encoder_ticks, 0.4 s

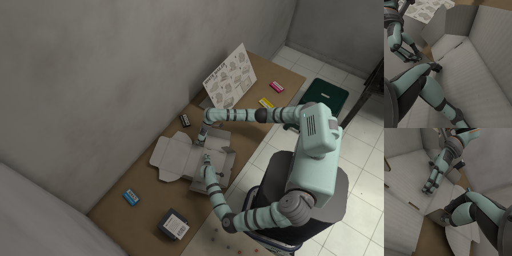R joints 48 19 -21 64 86 -84 -41, 583 -93 61, 18 1 -98, 14 99 4, 0, tips 12 35 104, 18 44 105, 4 48 105. L joints 48 29 -56 81 76 -55 -2, 493 25 -2, 1 -2 -100, -43 90 -2, 81, tips 13 31 89, 18 -109 89, 4 -110 91. Torso joints 285. Base. Camera 260 633 1542, 24 -46 -86, -93 -36 -6
2595,2264,1813,2781,3024,1095,1586,0,12,35,104,18,44,105,4,48,105,2591,2378,1412,2966,2912,1421,2028,81,13,31,89,18,-109,89,4,-110,91,285,0,0,2048

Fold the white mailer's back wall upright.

2444,2286,1815,3018,2883,1229,1535,0,15,53,97,16,34,100,4,42,102,2593,2372,1405,2951,2913,1412,2031,81,14,31,89,18,-109,90,4,-99,96,285,0,0,2048
